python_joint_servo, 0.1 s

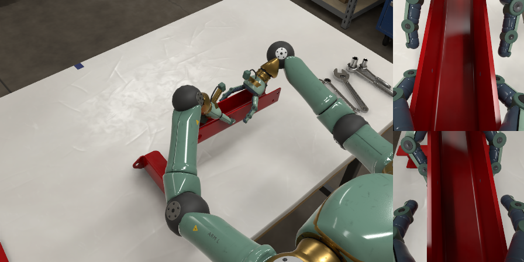R joints 59 31 -23 73 93 -98 27, 489 -142 175, 1 79 -62, 100 -1 1, 75, tips 0 -43 96, 0 43 97. L joints 71 3 -46 65 -100 79 -131, 489 -112 173, -1 -72 -69, -100 -1 2, 42, tips 0 25 96, 0 -28 97. Torso joints 344. Camera -101 535 1043, 50 -47 -73, -64 -76 5
right.servo_j([1.036, 0.548, -0.396, 1.268, 1.621, -1.709, 0.472])
right.gripper.move(0.075)
right.move_thumb(0.000, -0.043, 0.096)
right.move_index(0.000, 0.043, 0.097)
left.servo_j([1.245, 0.053, -0.811, 1.139, -1.753, 1.381, -2.295])
left.gripper.move(0.042)
left.move_thumb(0.000, 0.025, 0.096)
left.move_index(0.000, -0.028, 0.097)
torso.move(0.344)

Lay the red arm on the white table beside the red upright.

right.servo_j([1.057, 0.573, -0.379, 1.259, 1.639, -1.738, 0.477])
right.gripper.move(0.083)
right.move_thumb(0.000, -0.050, 0.096)
right.move_index(0.000, 0.049, 0.097)
left.servo_j([1.245, 0.060, -0.806, 1.145, -1.749, 1.380, -2.295])
left.gripper.move(0.027)
left.move_thumb(0.000, -0.011, 0.077)
left.move_index(0.000, 0.020, 0.065)
